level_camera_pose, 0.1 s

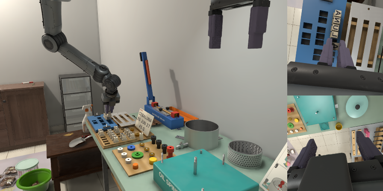R 190 -4 452, 0 100 0, 43 0 -90, 94. L -210 359 1157, -21 87 45, 91 0 42, 16. Base. Camera 455, 0 23 97, 100 2 0
R548499363500600500543500410094 L448590539479587545591500542016 B500500500

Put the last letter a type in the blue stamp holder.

L446594541479587545591500542010
